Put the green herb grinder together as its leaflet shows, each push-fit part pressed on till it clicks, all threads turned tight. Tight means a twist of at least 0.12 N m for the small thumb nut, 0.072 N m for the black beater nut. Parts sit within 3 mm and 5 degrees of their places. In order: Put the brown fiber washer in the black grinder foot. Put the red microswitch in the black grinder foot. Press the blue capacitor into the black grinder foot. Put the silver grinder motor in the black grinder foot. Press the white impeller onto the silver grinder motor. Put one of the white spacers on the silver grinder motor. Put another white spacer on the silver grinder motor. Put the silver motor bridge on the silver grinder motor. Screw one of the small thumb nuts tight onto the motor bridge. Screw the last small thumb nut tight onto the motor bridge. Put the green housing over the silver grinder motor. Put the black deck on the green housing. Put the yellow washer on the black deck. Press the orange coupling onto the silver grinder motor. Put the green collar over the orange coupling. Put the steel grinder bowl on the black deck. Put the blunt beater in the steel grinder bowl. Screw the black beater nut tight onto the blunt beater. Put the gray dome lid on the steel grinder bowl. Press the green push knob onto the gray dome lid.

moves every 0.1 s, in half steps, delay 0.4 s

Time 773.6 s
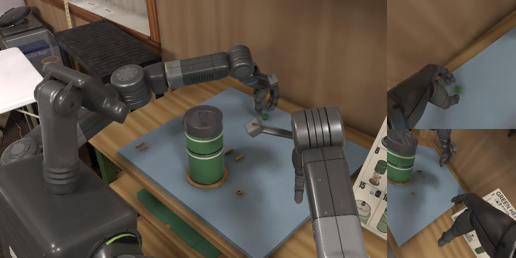C536 R544637398500600500535500594096t515488623i524606624m506606626r490540566l479539560e532624305 L544669510500600500426500433034t515478624i524429626m506429625r490460566l478461560e447629486

hold
hold
hold
hold
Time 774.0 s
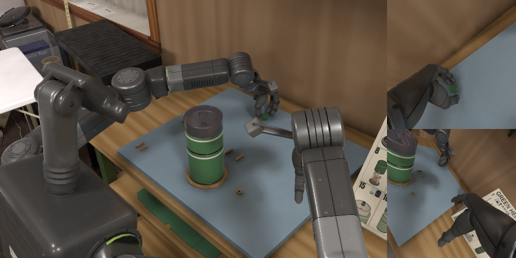C536 R544637398500600500535500594096t515488623i524606624m506606626r490540566l479539560e532624305 L544674510500600500426500433034t515478624i524429626m506429625r490460566l478461560e447632487

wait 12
Lt500495500i500506500m500505500
hold
Li500506500m500505500
Lt500496500i500506500m500505500
Li500506500m500505500
Lt500497500i500507499m500505500
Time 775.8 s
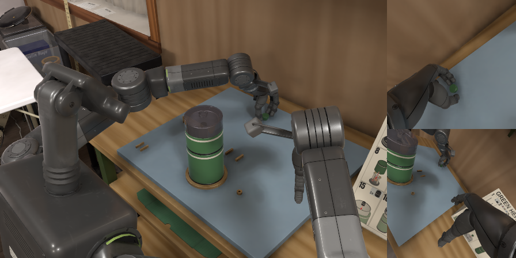C536 R544637398500600500535500594096t515488623i524606624m506606626r490540566l479539560e532624305 L544674510500600500426500433027t515474624i524433626m506432625r490460566l478461560e447632487

Lt499500500i500502499m500501500
Lt500494499i499503499m500502499r500500499l500500499
Lt501487497i499504499m500504498r500500497l501500497
Lt502484495i498506498m500506497
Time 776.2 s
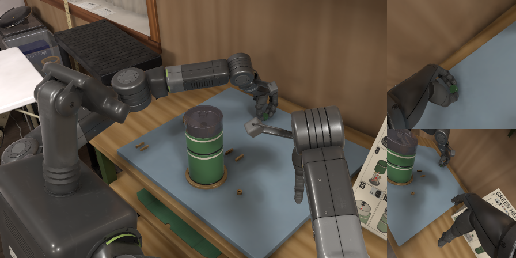C536 R544637398500600500535500594096t515488623i524606624m506606626r490540566l479539560e532624305 L544674510500600500426500433019t515472624i524439626m506438626r490460566l478461560e447632487

Lt501486496i499507498r500500497l501499497
Lt501486496i498509497m499508497r500500497
Lr500500497l500500498
Lr500500497l500500498
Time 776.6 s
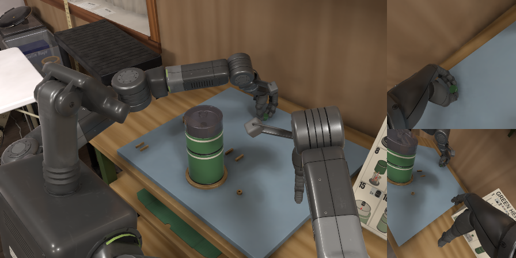C536 R544637398500600500535500594096t515488623i524606624m506606626r490540566l479539560e532624305 L544674510500600500426500433017t515470624i524439626m507438625r490460564l479461557e447632487

hold
Lr500499497l500499498
hold
hold
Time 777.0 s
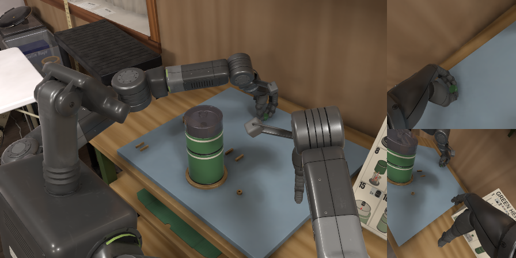C536 R544637398500600500535500594096t515488623i524606624m506606626r490540566l479539560e532624305 L544675510500600500426500433016t515470624i524440626m506438625r490460560l479460554e447632487

Lr499499498l500499498
hold
hold
hold
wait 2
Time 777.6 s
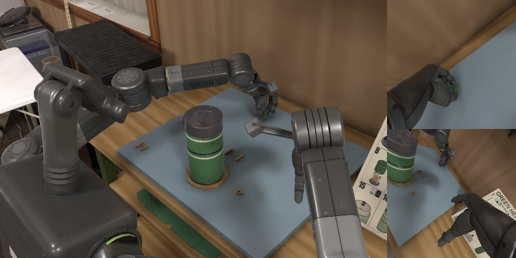C536 R544637398500600500535500594096t515488623i524606624m506606626r490540566l479539560e532624305 L544674510500600500426500433016t515470624i523440626m506438625r490458557l478459552e447632487

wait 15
Lt500486496i499508498r500499499
hold
hold
hold
hold
hold
hold
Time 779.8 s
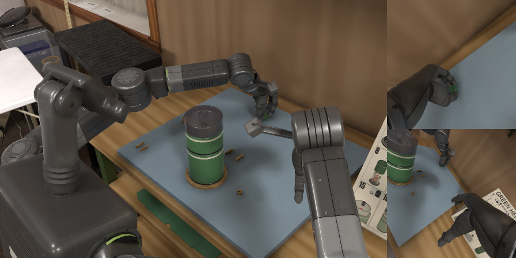C536 R544637398500600500535500594096t515488623i524606624m506606626r490540566l479539560e532624305 L544674510500600500426500433016t515470624i524440626m506438625r490457556l478458551e447632487

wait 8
L496494500
L496476498
L492454494
L481434479
L468426464500502500500
L454420450
L447418439e459446514
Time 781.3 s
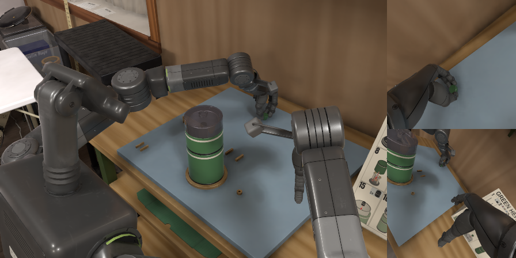C536 R544637398500600500535500594096t515488623i524606624m506606626r490540566l479539560e532624305 L544672509500600500426500433016t515470624i524440626m506438625r490457556l478458551e446630487

L443420433
L441424429
L439428427
L439430427
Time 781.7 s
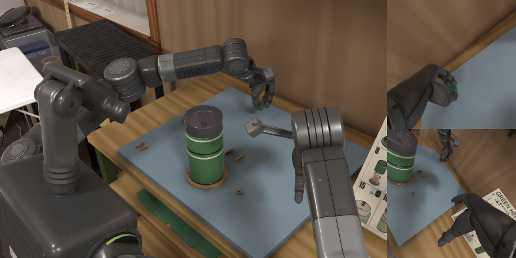C536 R544637398500600500535500594096t515488623i524606624m506606626r490540566l479539560e532624305 L538657501500600500425500434016t515470624i524440626m506438625r490457556l478458551e439621490

L437432427e470454495
L438434423498502500500
L436436423
L436438421
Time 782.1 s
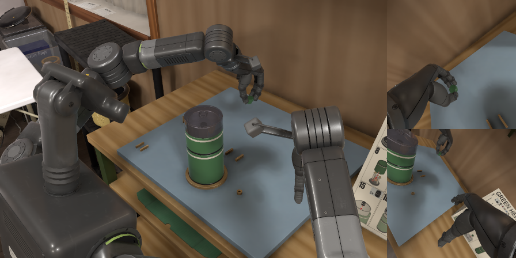C536 R544637398500600500535500594096t515488623i524606624m506606626r490540566l479539560e532624305 L528644489500600501425501434016t515470624i524440626m506438625r490457556l478458551e434614491

L434440421e481456481
L436446421500502502500e481454477
L436454423
L441466429
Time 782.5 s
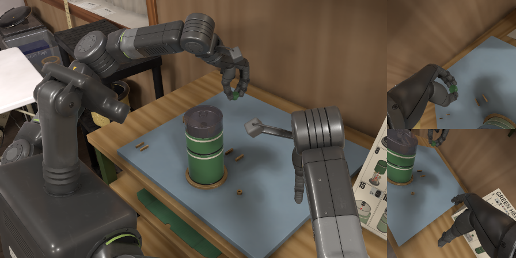C536 R544637398500600500535500594096t515488623i524606624m506606626r490540566l479539560e533624305 L514629472501600500425501434016t515470624i524440626m506438625r490457556l478458551e426603490

L453484444
L464500458
L479516477
L488522491
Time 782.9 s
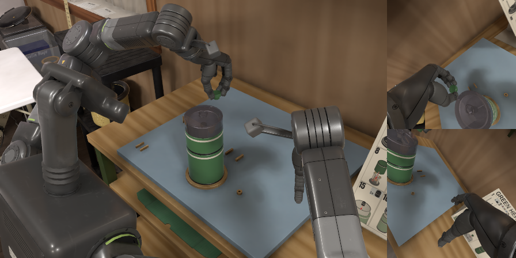C536 R544637398500600500535500594096t515488623i524606624m506606626r490540566l479539560e532624305 L503620457500600501424501435016t515470624i524440626m506438625r490457556l478458551e423597487

L494518498
hold
L498498500
hold
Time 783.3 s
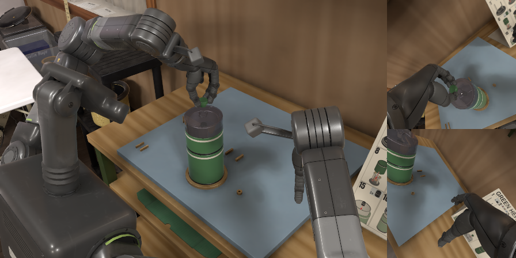C536 R544637398500600500535500594096t515488623i524606624m506606626r490540566l479539560e533624305 L496620448500600501424500435016t515470624i524440626m506438625r490457556l478458551e422594485

hold
hold
hold
hold
hold
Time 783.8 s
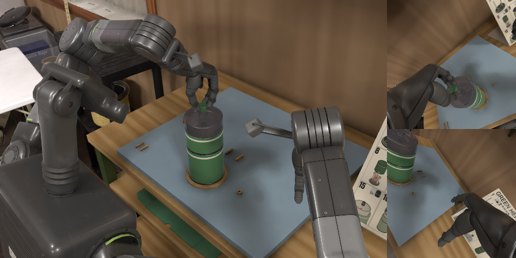C536 R544637398500600500535500594096t515488623i524606624m506606626r490540566l479539560e533624305 L496622448500600500424500435016t515470624i524440626m506438625r490457556l478458551e422595486

Lt502486496i498509497
hold
hold
hold
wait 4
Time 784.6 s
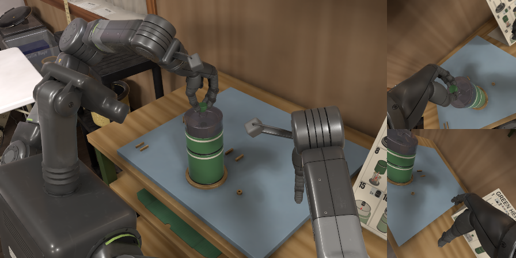C536 R544637398500600500535500594096t515488623i524606624m506606626r490540566l479539560e533624305 L496622448500600500424500435016t515470624i524440626m506438625r490457556l478458551e422595486

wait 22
Lt500486496m500507498
hold
hold
hold
hold
hold
hold
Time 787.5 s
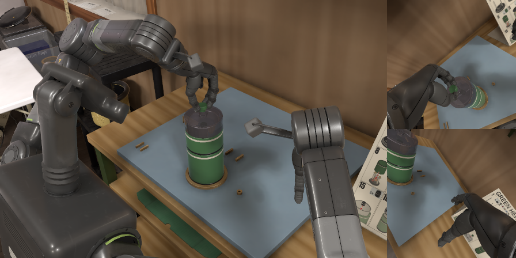C536 R544637398500600500535500594096t515488623i524606624m506606626r490540566l479539560e533624305 L496622448500600500424500435016t515470624i524440626m506438626r490457556l478458551e422595486

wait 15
Lt502486496i499508497m500508496
hold
hold
hold
hold
hold
hold
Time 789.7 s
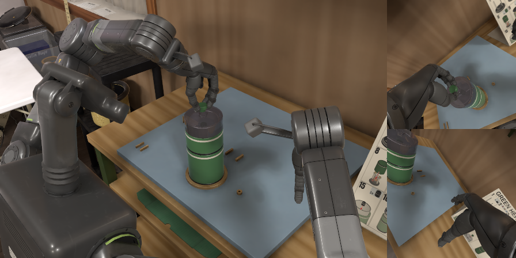C536 R544637398500600500535500594096t515488623i524606624m506606626r490540566l479539560e533624305 L496622448500600500424500435016t515470624i524441626m506439625r490457556l478458551e422595486

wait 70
Lt502485495m500507497
hold
hold
hold
hold
hold
hold
hold
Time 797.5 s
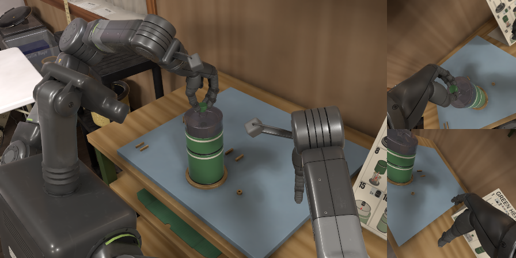C536 R544637398500600500535500594096t515488623i524606624m506606626r490540566l479539560e533624305 L496622448500600500424500435016t516470624i524441626m506439625r490457556l478458551e422595486

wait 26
L498500500
L500504500
L500506500
L498506500
L496504500
L496504500
hold
L498502502
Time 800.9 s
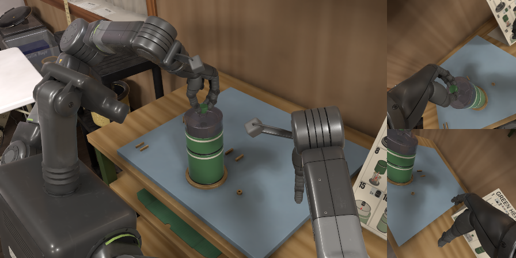C536 R544637398500600500535500594096t515488623i524606624m506606626r490540566l479539560e533624305 L496624448500600500424500435016t516470624i524441626m506439625r490457556l478458551e423596486

L498504502
L496504500
L496504500
hold
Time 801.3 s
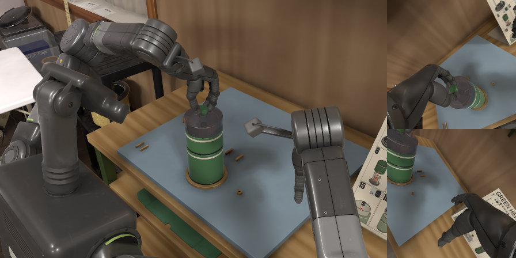C536 R544637398500600500535500594096t515488623i524606624m506606626r490540566l479539560e533624305 L496624448500600500424500435016t516470624i524441626m506439625r490457556l478458551e423596486

L498500500
hold
hold
hold
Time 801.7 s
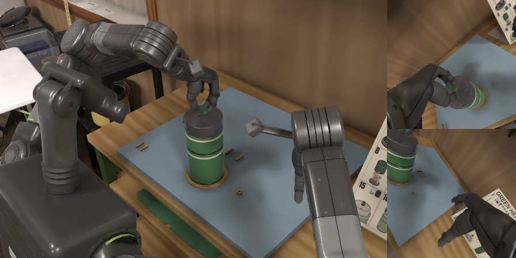C536 R544637398500600500535500594096t515488623i524606624m506606626r490540566l479539560e533624305 L496625448500600500424500435016t516470624i524441625m506439625r490457556l478458551e423597487

hold
L498500500
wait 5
Lt502480494i498510497m500509496r500499500
Lt502474491i497513496m500511495
L496502500m499512495
L496504500i497513495
L496508500t503474491
L498510500
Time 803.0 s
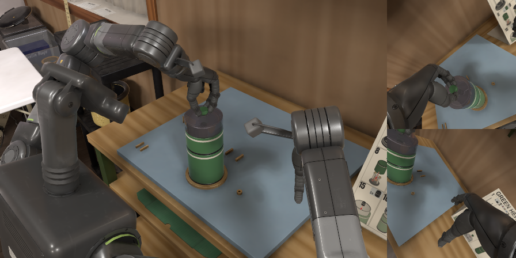C536 R544637398500600500535500594096t515488623i524606624m506606626r490540566l479539560e533624305 L496626448500600500424500435015t515470624i524441626m507439625r490457556l478458551e423597487

L498512500
L498516500
L496518502
L498498502500500500500
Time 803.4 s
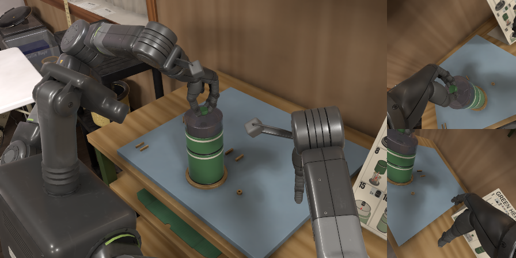C536 R544637398500600500535500594096t515488623i524606624m506606626r490540566l479539560e533624305 L496626448500600500424500435015t515470624i523441626m506439625r490457556l478458551e423597487

hold
L498500500
hold
hold
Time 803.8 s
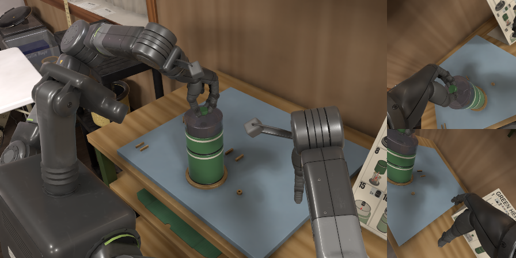C536 R544637398500600500535500594096t515488623i524606624m506606626r490540566l479539560e533624305 L496626448500600500424501435015t515470624i523441626m505439625r490457556l478458551e423597487

hold
hold
hold
hold
hold
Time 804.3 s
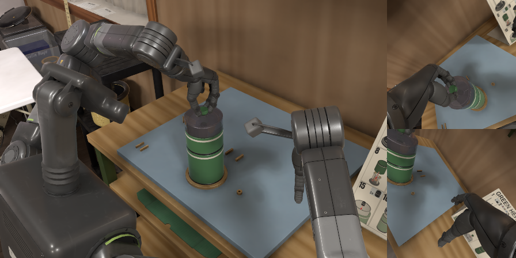C536 R544637398500600500535500594096t515488623i524606624m506606626r490540566l479539560e533624305 L496626448500600500424501435015t515470624i523441626m505439625r490457556l478458551e423597487

L496504500500500502500
L496506500
L496510500
L496512500
L496514502
L498518502
L498520502
L498522500
L496524502
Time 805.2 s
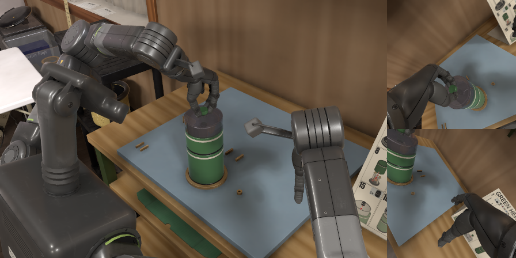C536 R544637398500600500535500594096t515488623i524606624m506606626r490540566l479539560e533624305 L496626448500600500424501435015t515470624i523441626m505439625r490457556l478458551e423597487

L496526502
hold
hold
L498500502500500500500
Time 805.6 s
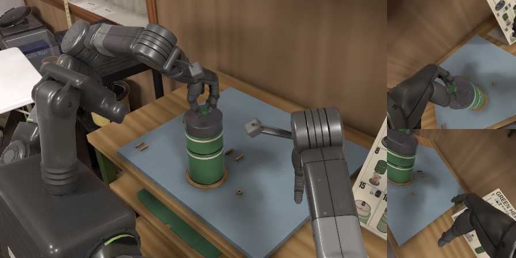C536 R544637398500600500535500594096t515488623i524606624m506606626r490540566l479539560e533624305 L496626448501600500424501435015t515470624i523442625m505439624r490457556l478458551e423597487

hold
R498498502 L498502500500500500500
L496502500
hold
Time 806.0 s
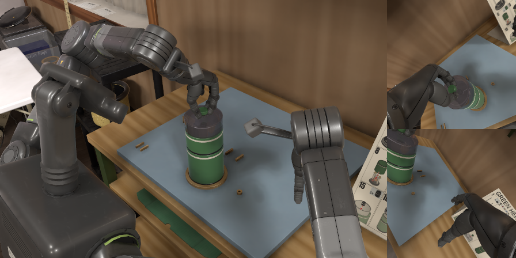C536 R544637398500600500535500594096t515488623i524606624m506606626r490540566l479539560e533624305 L496627448501600500424501435015t515470624i523442625m505439624r490457556l478458551e423598487

hold
hold
hold
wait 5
L496500500500500502500t502483495i499508497m500508497
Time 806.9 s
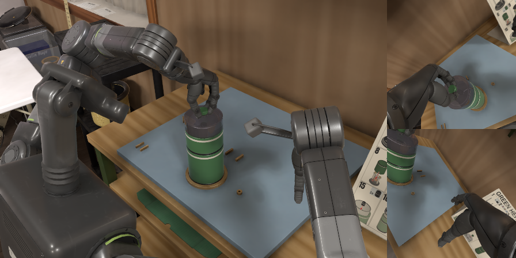C536 R544637398500600500535500594096t515488623i524606624m506606626r490540566l479539560e533624305 L496627448501600500424501435015t515470624i523442625m505439625r490457556l478458551e423598487

L496498500t500496499i500502499m500502499
Lt500501500i500499500m500499500
L498498500t500501500i499499500m500499500
Lt500502500i499498500m500498500
Lt500502500i500498500m500498500
Lt500504500i500496500m500496500
Lt500502500m500497500
Lt501500500i500495500r500501502l500501501
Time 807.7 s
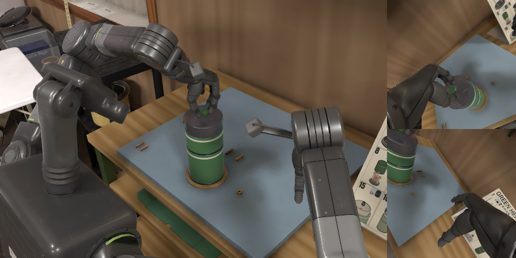C536 R544637398500600500535500594096t515488623i524606624m506606626r490540566l479539560e533624305 L496627448500600500424500435020t515473624i523439626m505437625r490457556l478458551e423597487

Lt500499500m501500500r500502506l501502505
L496484502t500499500m501500500r500502504l500501504
L496466502r500503504l500501503e492482490
L496458502500506500500r500502504l501502503e481472487
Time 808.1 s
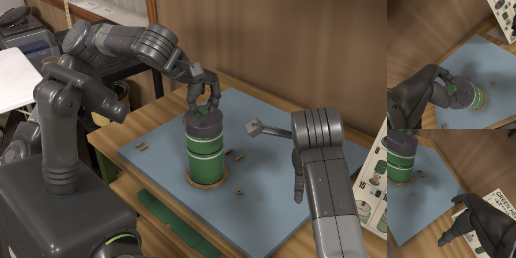C536 R544637398500600500535500594096t515488623i524606624m506606626r490540566l479539560e533624305 L496627448500600500424500435026t515475624i523435626m505433625r490457556l478459551e423597487

L496464504500516500500l501501503e476480495
L491474512500526500500
L489484523500532498500r500499502l500500501
L484494537500534500500l500500502
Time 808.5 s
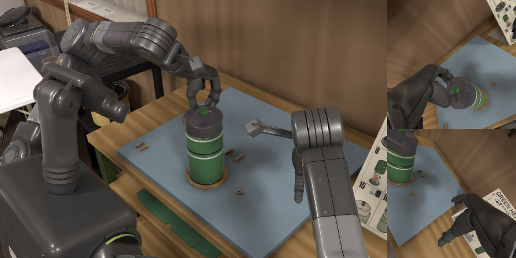C536 R544637398500600500535500594096t515488623i524606624m506606626r490540566l479539560e532624305 L496622448500600500423500436027t515474624i523433626m506433625r490461562l478461556e422594485

L477500551498536500500
L473506561498538500500
L469514571500538500500
L466520580500540500500e444556547
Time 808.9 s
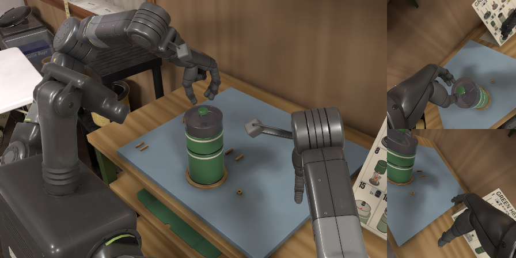C536 R544637398500600500535500594096t515488623i524606624m506606626r490540566l479539560e533624305 L494618452500600501412500453027t515474624i523433626m506433625r490460565l479461559e416597490

L466526586500538500500
L464528590500538500500
L461534594500538500500
L459534598500540500500
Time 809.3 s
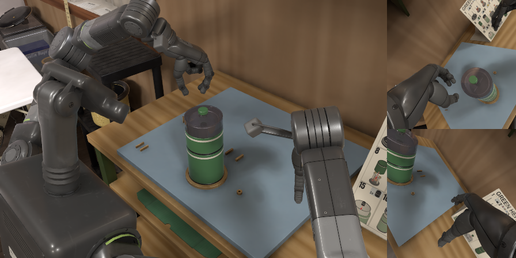C536 R544637398500600500535500594096t515488623i524606624m506606626r490540566l479539560e533624305 L490620464500600500403500475027t515474624i523433626m506433625r490460566l478461560e409605498

L459536598500540500500
L461534596500538500500
L461532592500538500500e472534509
L466526582500536500500
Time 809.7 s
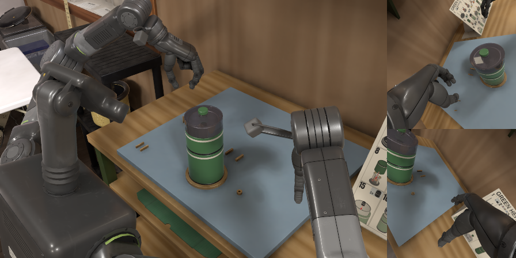C536 R544637398500600500535500594096t515488623i524606624m506606626r490540566l479539560e532624305 L483627483500600500400500501027t515474624i523433626m506433625r490460566l478461560e398617506

L471522571502532500500
L477516553502526500500
L484510537500518500500
L491504520500510500500
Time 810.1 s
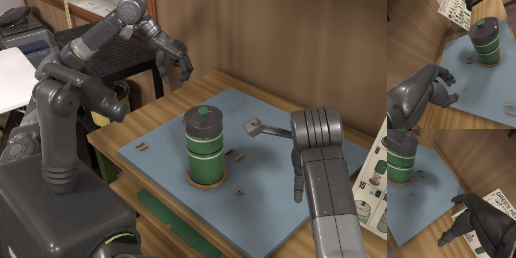C536 R544637398500600500535500594096t515488623i524606624m506606626r490540566l479539560e532624305 L475634502500600499404500528027t515474624i523433626m506433625r490460566l478461560e390628509

hold
hold
hold
hold
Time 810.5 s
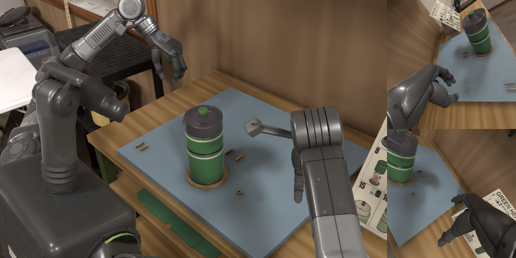C536 R544637398500600500535500594096t515488623i524606624m506606626r490540566l479539560e532624305 L471637513500600499410500543027t515474624i523433626m506433625r490460566l478461560e389631510

hold
L500496498
hold
hold
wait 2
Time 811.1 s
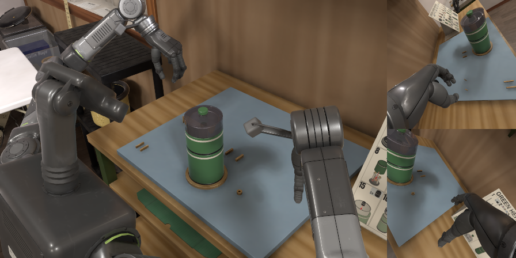C536 R544637398500600500535500594096t515488623i524606624m506606626r490540566l479539560e532624305 L471637513500600500410500544027t515474624i523433626m506433625r490460566l478461560e389631510

hold
hold
hold
hold
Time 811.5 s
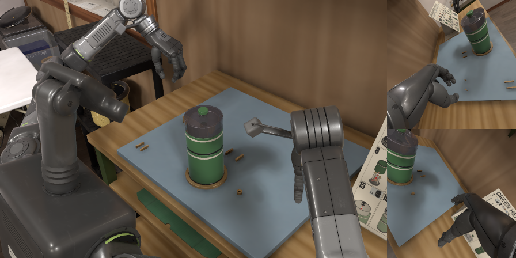C536 R544637398500600500535500594096t515488623i524606624m506606626r490540566l479539560e532624305 L471637513500600500410500544027t515474624i523433626m506433625r490460566l478461560e389631510

hold
hold
hold
hold
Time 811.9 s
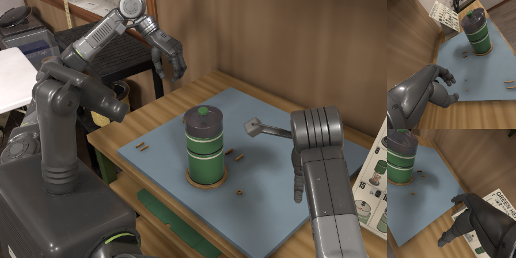C536 R544637398500600500535500594096t515488623i524606624m506606626r490540566l479539560e532624305 L471637513500600500410500544027t515474624i523433626m506433625r490460566l478461560e389631510

hold
hold
hold
hold
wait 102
done
